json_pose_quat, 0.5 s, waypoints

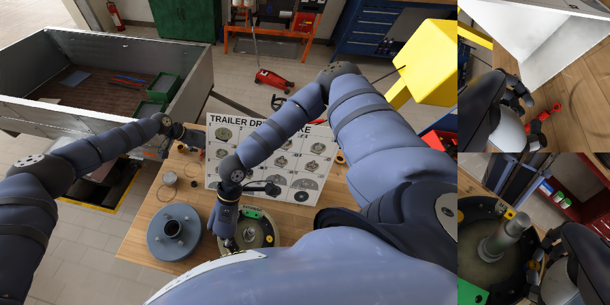R 205 -55 934, 0 0 -100, -85 53 0, 6, tips 17 32 106, 18 60 108, 6 45 63, -10 43 56, -22 42 51. L 554 -45 885, 19 -7 -98, 38 93 0, 9, tips 17 -29 107, 18 -65 108, 6 -43 74, -10 -40 66, -22 -39 60. Base. Head -19 56. Camera 118 -23 1498, 53 -18 -83, -33 -95 0
{"right": {"position": [0.205, -0.055, 0.934], "rotation": [0.000, -0.486, 0.874, -0.001], "gripper": 0.006, "thumb": [0.017, 0.032, 0.106], "index": [0.018, 0.060, 0.108], "middle": [0.006, 0.045, 0.063], "ring": [-0.010, 0.043, 0.056], "little": [-0.022, 0.042, 0.051]}, "left": {"position": [0.554, -0.045, 0.885], "rotation": [0.101, 0.190, 0.976, -0.018], "gripper": 0.009, "thumb": [0.017, -0.029, 0.107], "index": [0.018, -0.065, 0.108], "middle": [0.006, -0.043, 0.074], "ring": [-0.010, -0.040, 0.066], "little": [-0.022, -0.039, 0.060]}, "base": [0.000, 0.000, 0.000], "head": [-0.333, 0.978]}

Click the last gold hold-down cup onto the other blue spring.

{"right": {"position": [0.205, -0.055, 0.933], "gripper": 0.000, "thumb": [0.017, 0.036, 0.104], "index": [0.019, 0.055, 0.105], "ring": [-0.009, 0.041, 0.057], "little": [-0.021, 0.041, 0.051]}, "left": {"position": [0.554, -0.044, 0.884], "gripper": 0.010, "little": [-0.021, -0.039, 0.060]}, "base": [0.001, 0.000, -0.001], "head": [-0.331, 0.978]}
